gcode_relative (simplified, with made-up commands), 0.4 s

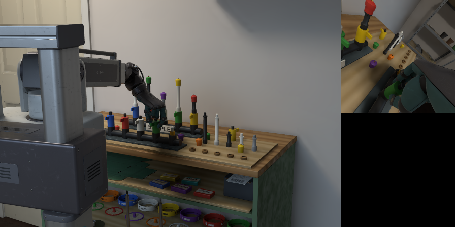R 566 -114 935, 2 0 -100, -11 -99 0, 21, tips 15 28 121, 24 65 123, 6 64 122, -8 28 64, -17 31 56. Base. Camera -1056 -755 1384, 92 33 -23, 33 -94 -1

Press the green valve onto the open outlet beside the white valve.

G91 G1 X0.3 Y0.3 Z9.2 A0.0 B0.0 C0.0 S24.9
M100 (thumb) -1.3 -17.4 4.7
M100 (index) 0.7 11.5 2.2
M100 (middle) 0.3 9.6 3.4
M100 (ring) 0.3 -0.3 0.2
